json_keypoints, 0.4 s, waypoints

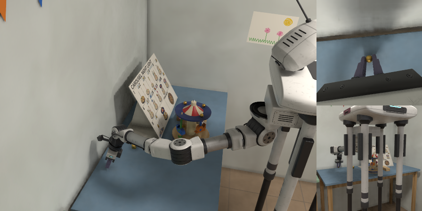R 948 10 831, 31 3 -95, 12 -99 1, 18. Base. Camera 462 1148 1912, 17 -84 -51, -98 -21 3
{"arm": {"points": [911.1, 6.6, 944.7, 945.9, 29.4, 830.5, 950.4, -8.7, 830.7]}, "base": [0.0, 0.0, 0.000]}

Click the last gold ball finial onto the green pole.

{"arm": {"points": [869.1, -36.3, 985.4, 904.5, -22.7, 871.0, 907.2, -42.8, 871.3]}, "base": [0.0, 0.1, 0.000]}
